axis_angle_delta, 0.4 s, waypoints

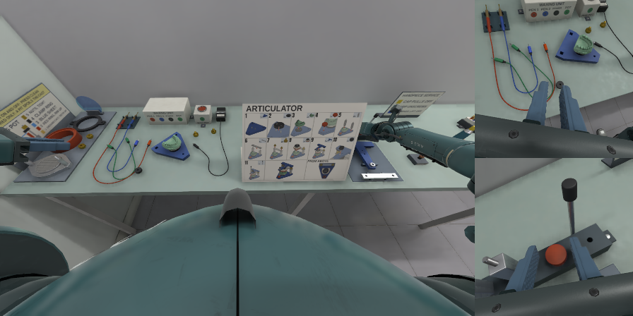R 654 -571 54, 76 -20 -62, -26 -97 0, 44. L 392 474 232, 64 -29 -71, -42 -91 0, 17. Base. Head 0 52. Camera 104 0 544, 62 0 -79, 0 -100 0

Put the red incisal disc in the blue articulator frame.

right position: 0.0 0.0 -0.7
base: 0.0 0.0 0.0
